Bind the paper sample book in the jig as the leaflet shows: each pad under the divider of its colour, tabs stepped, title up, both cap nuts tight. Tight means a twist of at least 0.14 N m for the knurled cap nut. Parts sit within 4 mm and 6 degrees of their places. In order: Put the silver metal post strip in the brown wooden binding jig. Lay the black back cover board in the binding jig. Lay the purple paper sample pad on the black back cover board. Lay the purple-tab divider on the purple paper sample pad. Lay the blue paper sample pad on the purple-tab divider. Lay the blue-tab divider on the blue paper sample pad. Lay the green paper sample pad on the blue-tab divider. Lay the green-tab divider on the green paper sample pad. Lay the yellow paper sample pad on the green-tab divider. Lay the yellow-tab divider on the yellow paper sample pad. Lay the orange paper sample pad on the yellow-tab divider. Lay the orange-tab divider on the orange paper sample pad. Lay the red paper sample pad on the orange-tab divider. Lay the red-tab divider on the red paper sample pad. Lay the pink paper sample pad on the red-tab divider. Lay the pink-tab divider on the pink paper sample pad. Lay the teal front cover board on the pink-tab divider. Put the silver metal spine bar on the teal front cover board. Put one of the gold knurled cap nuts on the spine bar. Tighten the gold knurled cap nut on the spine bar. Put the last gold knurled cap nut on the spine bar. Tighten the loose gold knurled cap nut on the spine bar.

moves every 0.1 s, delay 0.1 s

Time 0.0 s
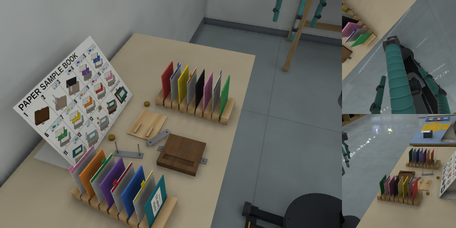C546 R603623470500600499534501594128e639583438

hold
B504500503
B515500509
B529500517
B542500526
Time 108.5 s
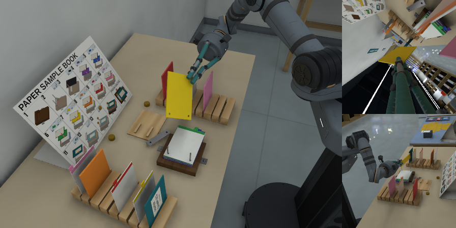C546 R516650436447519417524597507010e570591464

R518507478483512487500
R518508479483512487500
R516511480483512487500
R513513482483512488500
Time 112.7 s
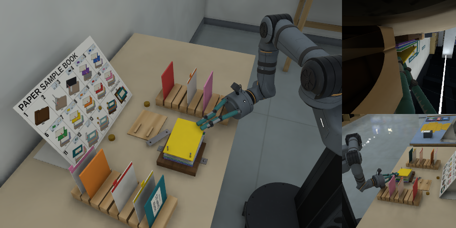C546 R526688417416513447550558435010e587620464

R500504500502500499506
hold
hold
R500500500
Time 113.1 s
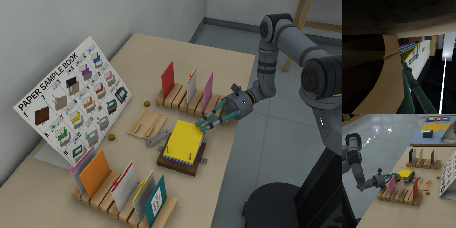C546 R526689417416516448550559437016e587619464

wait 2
R505500505
R510500510
R515500515
R517498515501499500507
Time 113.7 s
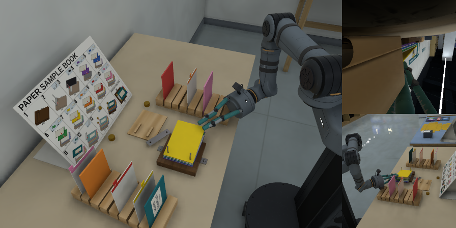C546 R529689420416516448550559437016e589619465

R516487512502498501500
R513476506504496501500
R506470497509491503500
R498469488514486506500
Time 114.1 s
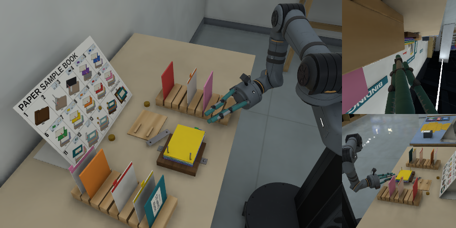C546 R535682424418518445552563442023e596612468

R488473479517483508500e470463476
R481477472517482508500
R477480467518482508500
R475481467518483508500
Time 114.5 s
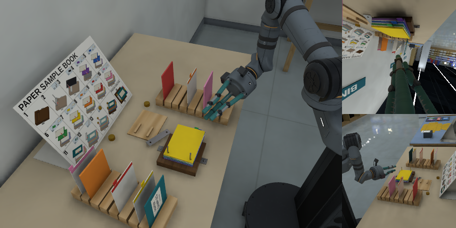C546 R530671415431526432556579474023e585595459

R475481467518483508500
R474481467517483508500
R474482467517483508500
R474482468518483508500
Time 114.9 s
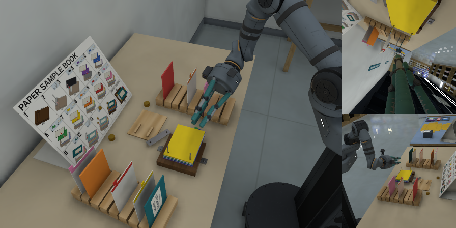C546 R519663400447539424548587511023e571581441

R475482468518484508500
R475482468518484508500
R475482469518483508500
R474484469518483508500
